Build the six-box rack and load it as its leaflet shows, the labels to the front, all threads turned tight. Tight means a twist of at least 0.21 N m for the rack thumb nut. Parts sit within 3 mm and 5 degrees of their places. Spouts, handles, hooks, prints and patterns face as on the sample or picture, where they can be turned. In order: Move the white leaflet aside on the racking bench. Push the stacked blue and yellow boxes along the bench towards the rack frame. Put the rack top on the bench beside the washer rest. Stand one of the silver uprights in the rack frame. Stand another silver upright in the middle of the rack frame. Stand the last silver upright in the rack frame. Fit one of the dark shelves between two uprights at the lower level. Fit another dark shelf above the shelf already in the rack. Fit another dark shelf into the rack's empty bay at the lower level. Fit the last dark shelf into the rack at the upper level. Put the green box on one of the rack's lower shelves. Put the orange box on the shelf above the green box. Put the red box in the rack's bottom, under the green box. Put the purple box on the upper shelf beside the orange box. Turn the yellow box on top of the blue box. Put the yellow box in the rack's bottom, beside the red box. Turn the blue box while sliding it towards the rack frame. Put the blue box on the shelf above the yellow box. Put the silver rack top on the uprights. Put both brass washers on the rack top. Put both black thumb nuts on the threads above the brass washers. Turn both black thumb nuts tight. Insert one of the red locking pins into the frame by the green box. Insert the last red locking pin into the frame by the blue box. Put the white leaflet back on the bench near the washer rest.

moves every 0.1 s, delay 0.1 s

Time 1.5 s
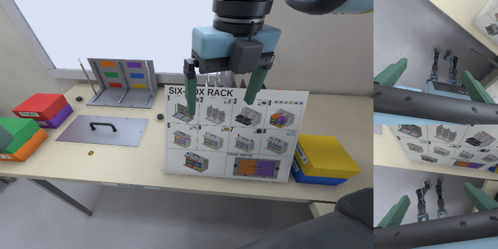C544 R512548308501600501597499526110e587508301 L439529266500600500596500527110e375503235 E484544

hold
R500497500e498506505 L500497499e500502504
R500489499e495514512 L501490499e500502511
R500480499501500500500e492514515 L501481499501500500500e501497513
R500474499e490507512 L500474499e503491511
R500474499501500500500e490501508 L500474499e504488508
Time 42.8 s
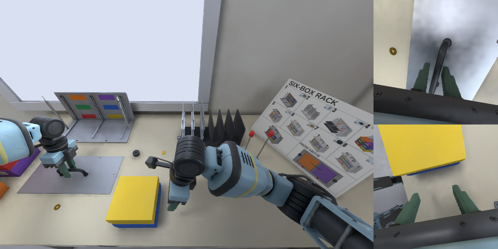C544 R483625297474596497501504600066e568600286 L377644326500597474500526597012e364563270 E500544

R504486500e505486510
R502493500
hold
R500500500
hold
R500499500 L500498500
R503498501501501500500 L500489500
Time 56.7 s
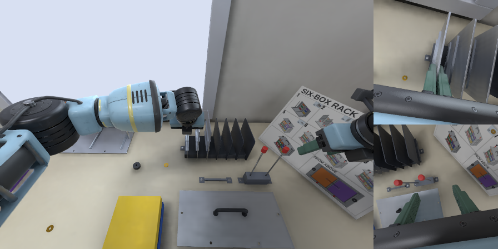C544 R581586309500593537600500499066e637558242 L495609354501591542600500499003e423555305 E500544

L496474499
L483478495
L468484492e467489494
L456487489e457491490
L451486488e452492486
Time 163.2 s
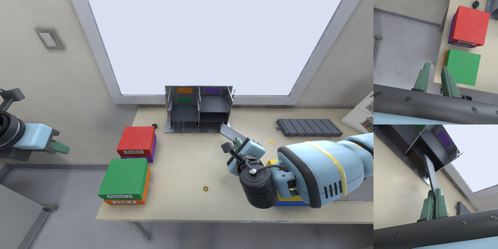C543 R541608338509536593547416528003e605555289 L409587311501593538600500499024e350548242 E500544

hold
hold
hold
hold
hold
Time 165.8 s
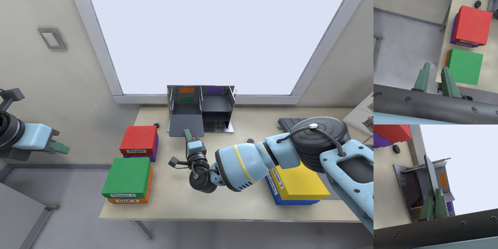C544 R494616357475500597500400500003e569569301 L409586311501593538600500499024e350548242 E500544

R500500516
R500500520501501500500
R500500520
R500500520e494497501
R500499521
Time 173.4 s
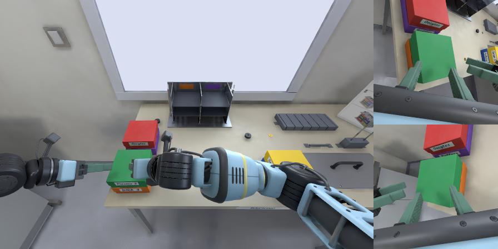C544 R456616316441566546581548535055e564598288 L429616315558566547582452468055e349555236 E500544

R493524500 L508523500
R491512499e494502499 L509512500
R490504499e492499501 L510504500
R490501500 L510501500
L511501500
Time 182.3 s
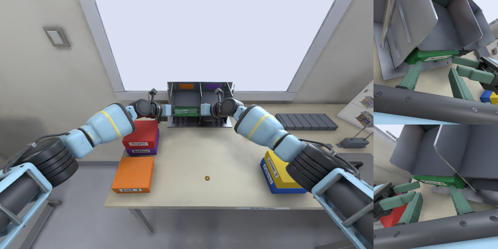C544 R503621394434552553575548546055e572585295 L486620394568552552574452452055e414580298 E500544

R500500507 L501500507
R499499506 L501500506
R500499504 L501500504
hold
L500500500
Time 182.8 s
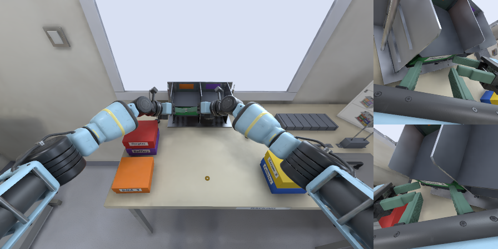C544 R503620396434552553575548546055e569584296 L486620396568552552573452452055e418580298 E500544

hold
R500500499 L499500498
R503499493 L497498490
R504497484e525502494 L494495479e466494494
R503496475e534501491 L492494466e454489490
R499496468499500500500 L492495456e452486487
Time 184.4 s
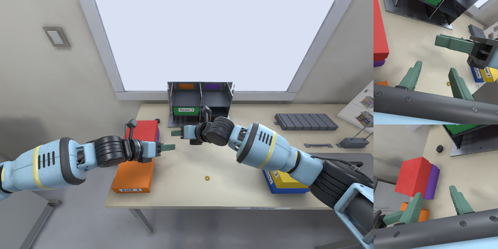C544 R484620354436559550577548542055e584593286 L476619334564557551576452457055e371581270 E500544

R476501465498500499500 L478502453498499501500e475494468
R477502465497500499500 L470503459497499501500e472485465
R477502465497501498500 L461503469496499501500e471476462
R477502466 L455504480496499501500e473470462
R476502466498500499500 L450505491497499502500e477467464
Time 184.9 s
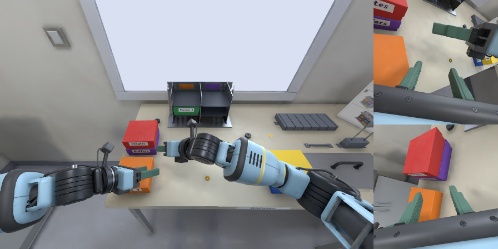C544 R471621335438562548579548538055e576600284 L459620313562561550579452462055e356572251 E500544

R477502466497500499500 L449505500497498502500e483468469
R479501468497500499500 L450504506497498502500
R481502470498501499500 L452504507497499502500
R484502477499501499500 L461503506498499501500
R488501483499500499500e488503500 L472502505
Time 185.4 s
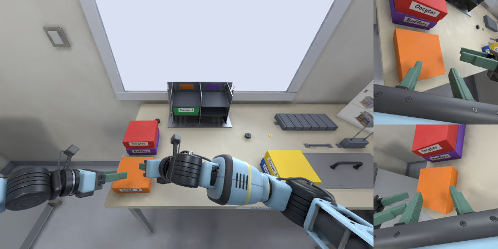C544 R459622318440565546580549536055e566605282 L433622314558565548581452466055e349558237 E500544

R494500491 L485502503499500501500
L495500501
hold
hold
hold
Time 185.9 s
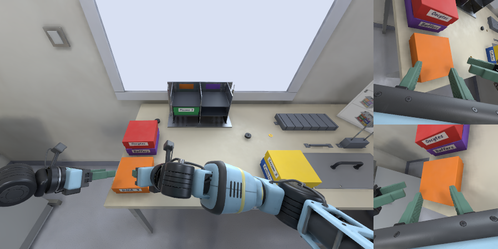C544 R457622315440566546580548535055e564605282 L427622315558566548581452467055e349557235 E500544

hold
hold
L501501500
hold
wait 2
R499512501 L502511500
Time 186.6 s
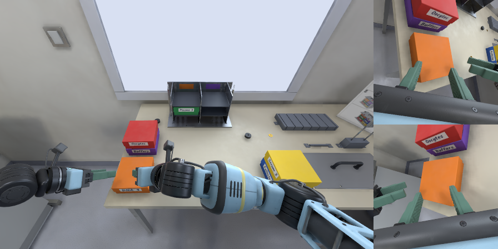C544 R457622315440566546580548535055e564605282 L428623315558566548581452467055e349557235 E500544

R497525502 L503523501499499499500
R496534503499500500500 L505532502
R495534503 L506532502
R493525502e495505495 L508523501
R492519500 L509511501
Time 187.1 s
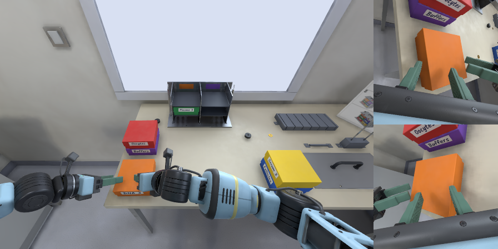C543 R454634317440565546580549536054e563609279 L431637316558566548581451468055e351564242 E500544

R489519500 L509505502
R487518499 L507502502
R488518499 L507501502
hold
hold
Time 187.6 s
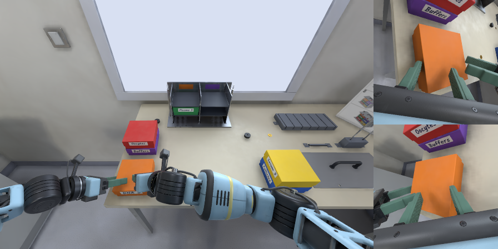C543 R453634318443566548582545535055e559609280 L432638316556567549583453469056e351567243 E500544

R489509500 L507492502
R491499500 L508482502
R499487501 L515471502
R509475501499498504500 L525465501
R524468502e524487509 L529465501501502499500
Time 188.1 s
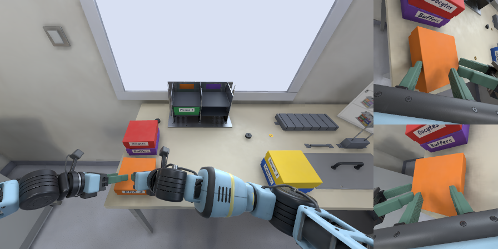C544 R455628317441567546581547535055e562607280 L438628316557567548582452469055e352565243 E500544

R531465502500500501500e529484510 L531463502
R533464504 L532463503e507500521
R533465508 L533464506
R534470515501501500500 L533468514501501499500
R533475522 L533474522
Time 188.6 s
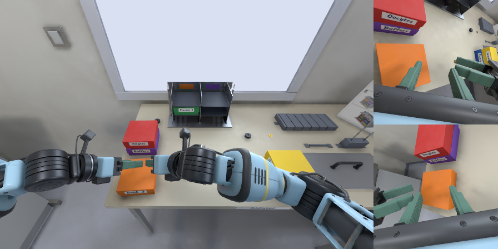C543 R473610321441566547581548535055e577598285 L455609319559566547581452467055e356566256 E500544

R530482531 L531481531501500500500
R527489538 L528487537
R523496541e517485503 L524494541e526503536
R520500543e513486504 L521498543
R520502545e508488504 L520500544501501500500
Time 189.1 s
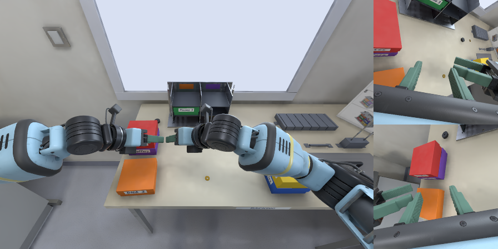C544 R487604341441566547581547535055e588590287 L470602339559565548581452466055e370569276 E500544

R520503545501501500500e505490504 L520502544
R519502545 L520501545
R519503544 L520502544
R517502541 L518500542
R516502536 L516501537
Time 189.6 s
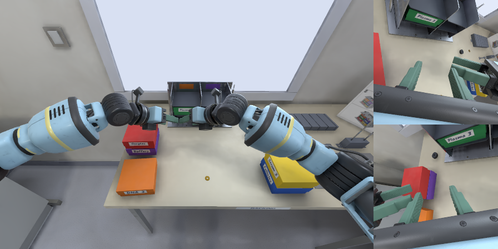C544 R497606364442565548581547534055e588585290 L481602362559565547580452465055e387570290 E500544

R512502528 L512501528501500500500
R508501520 L508500520
R504501510 L504500510
R502500503 L501501503
hold
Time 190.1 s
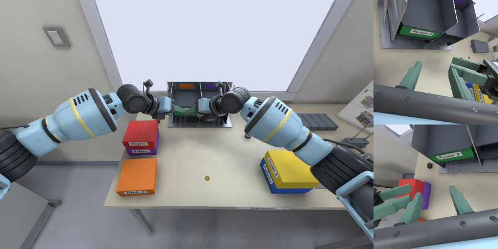C544 R502606374442565548581547534055e586583292 L485602372559565548580452464055e395570294 E500544

hold
R498503490 L495503490
R496506479 L491507478e481501489
R493510467500499500500 L486511467499499500500e474503483
R491511459500498501500 L483512459499498500500e470506478
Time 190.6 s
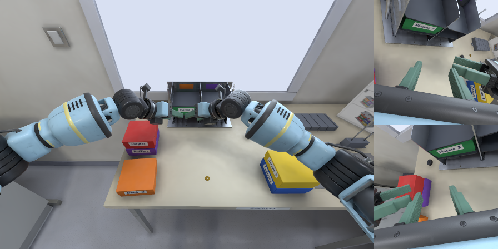C544 R500608366441565548581547535055e589586289 L482605363559565548581453465055e388571290 E500544

R491514455499498500500 L481516455499498500500e468508474
R491514454 L481516454
R490512454499499500500e510512486 L481515455499499500500
R491513454499498500500e509513486 L481515454499498500500
R491513454e507515486 L481515454
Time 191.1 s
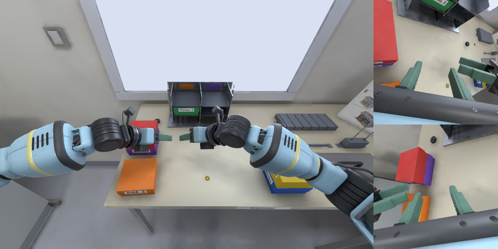C544 R495615341440566546580548537055e595593281 L471614339557565550582452468055e372576275 E500544

R491514454499498500500 L481516455499499500500
R490512455 L482515456499499500500
R491511459499498500500 L483514458499499500500
R493509467 L486511466499499500500
R496507477 L491508477
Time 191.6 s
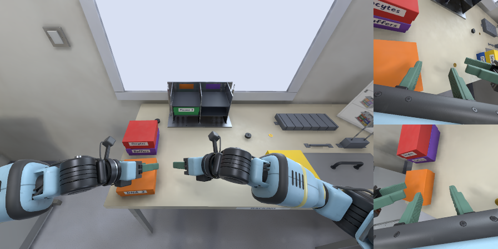C543 R490621318439566543579548538055e596601273 L461621316556566550583452471055e361577258 E500544

R497504488 L495505488
hold
hold
hold
hold
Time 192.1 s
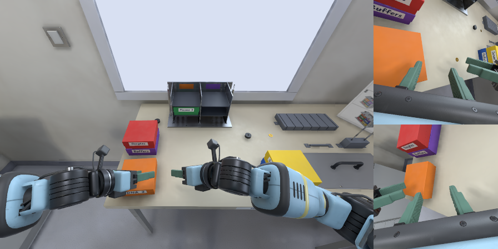C544 R489622315439566543579548538055e595603272 L460622313556566550583452471055e359577255 E500544

hold
B500502500
B500507500
B499515500
B499522500
B499527500
L499500500 B498531500
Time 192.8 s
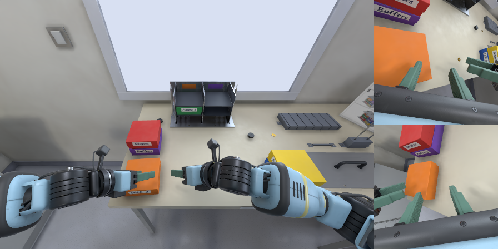C543 R489622315438566543579548538055e594603272 L460622313556566550583452471055e358577255 E500544

B498532500
B498531500
B499528499
B499524499
B499517500
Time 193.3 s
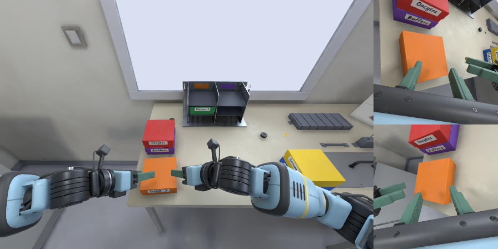C543 R489622315439566543579548538055e595603272 L460622313556566550583452471055e359577255 E500544

B499509500
hold
hold
hold
hold
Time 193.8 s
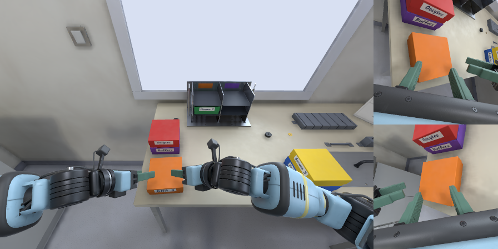C544 R489622315439566543579548538055e595603272 L460622313556566550583452471055e359577255 E500544

hold
hold
hold
R499512501 L500512501
R496524502 L501525501
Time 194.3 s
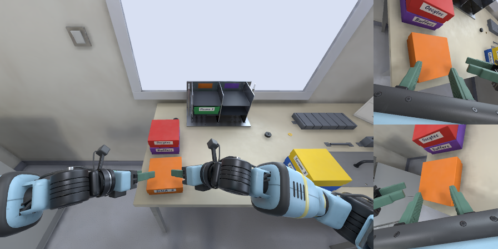C544 R489622315439566543579548538055e595604271 L460622313556566550583452471055e360577255 E500544

R494533502 L502533501
R494533502 L503533502
R492525501 L506524501
R490512500 L509512501500499500500
R490504500 L510504501
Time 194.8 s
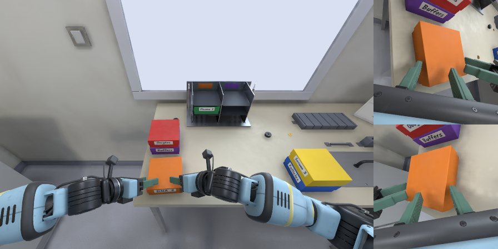C544 R485637316438566543579548539055e591609267 L462637314556566550583452471055e364586255 E500544

R490502498 L511502500
R490502498
R491502499499498502500
hold
hold
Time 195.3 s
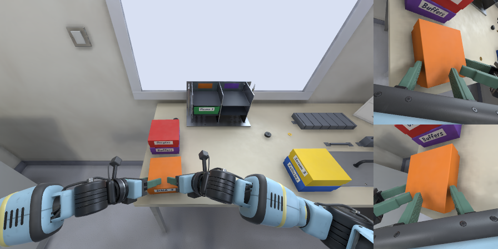C543 R484638317441567544580546538056e589610268 L463638315553567552585454473056e365587256 E500544

R492492499 L509491500
R494481500e501492510 L511481502e501492510
R500468504 L517468507500503497500
R508463508500498503500 L524462510
R513459511 L530458513501504497500
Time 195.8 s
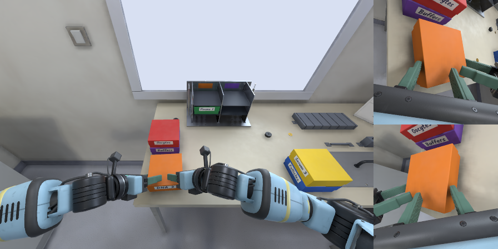C544 R487629318441568544581546537057e593605272 L466629316553568551585454473057e366584262 E500544

R516456514501499503500 L533455516
R517454516 L534454518
R518455517e518471511 L534455519501504497500e524488535
R520459520500498503500e518471509 L536458523e527486535
R521463525501499503500e516475505 L538463528502504497500e530487535
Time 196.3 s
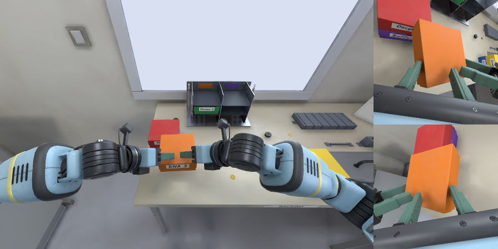C544 R500607328442568546582546536057e602590278 L479607326554568550584455472057e378578279 E500544

R522472530e514480503 L539471533
R522479535e511483502 L539478537501504497500
R521488539500499504500e507488501 L538487540501504497500
R520495541501499504500 L537494542502504497500
R519502542501499503500 L536501543502504497500
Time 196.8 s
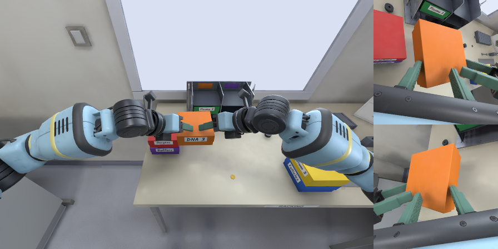C544 R516597347443567548582546534057e608581278 L495597346554568549584455469057e396574294 E500544

R518505543 L535505543
R516507541501499503500 L533506541502504497500
R513507537 L531506537
R508504528 L526504528
R503502519 L521501519501503497500
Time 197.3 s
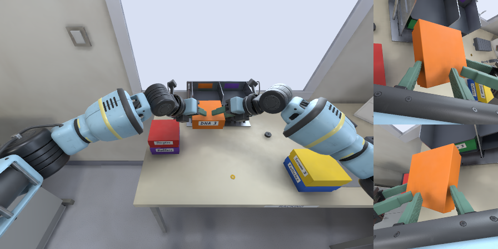C544 R530601369444566549583546533057e605580281 L508601369556567549583455467057e415573300 E500544

R497500509 L515499508
R493499502 L511497501
R491498499501498502500
hold
hold
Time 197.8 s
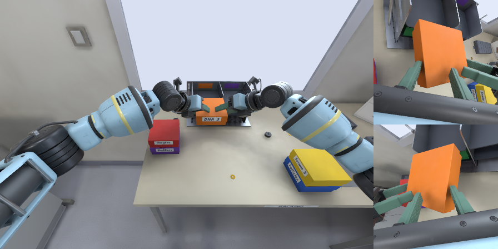C544 R532601373444566550583545533056e604580282 L510602373556566549583455466057e418573301 E500544

R491498505500497504500 L510495503500501499500
R491497513499496505500 L510494510499500500500
R491497516499496505500 L510495514
R491497517 L510497515e515493504
R490498520 L509498519
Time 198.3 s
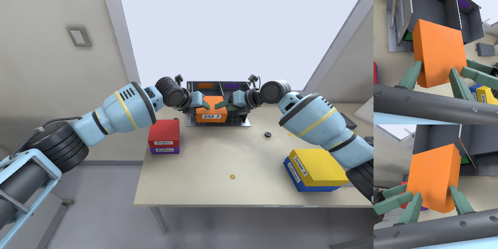C544 R532601379442566548581548533056e599580286 L511601379554569549584456469057e423570302 E500544

R490498525 L509498524
R490499528 L509499527
R490499529 L509499528
R490500526 L509499524501502498500
R490499520 L509499518
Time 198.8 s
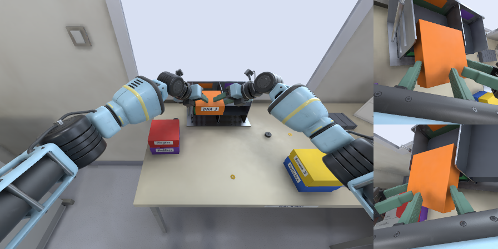C544 R533602393441566548581548533056e586575295 L511602393554568549584456468057e439566303 E500544

R490498510 L510499508
R490498502 L510498500
R490499498 L510499496
R490499498 L509500496
hold
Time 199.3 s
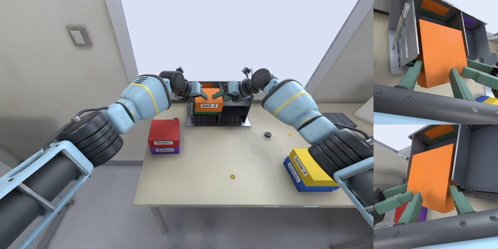C544 R533603398442565548581548533056e582574296 L511603398554568550584456468057e443565303 E500544

hold
R496499499500499501500 L504500498500501499500
R502500500500500500500 L498501500500500500500
R506499500 L494500500
R509498499 L491498499
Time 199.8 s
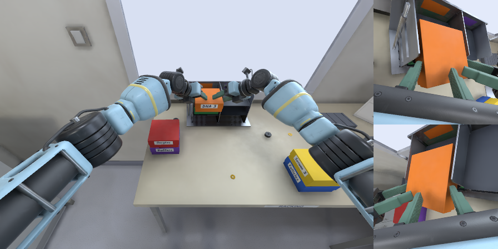C544 R533604398442566548582547533055e583574296 L510603398553568550585457469055e442566303 E500544

R508497490503498502500e520505491 L492496492502502498500
R505498480506497503500 L495496482505504496500
R505499472507497504500 L496497473507506494500
R503498469508496505500 L498496469508507493500e453518491
R497500472508496504500 L503499471508506493500e466515491
